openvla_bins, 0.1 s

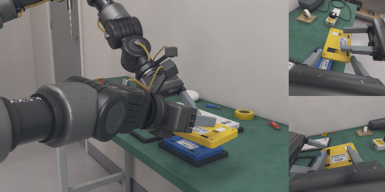R 110 45 638, 73 14 67, 64 19 -74, 63. L 86 52 697, 52 76 -38, -76 21 -62, 90. Camera 323, 0 -97 -24

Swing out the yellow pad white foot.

130 131 130 128 128 128 147 128 128 128 128 128 128 184
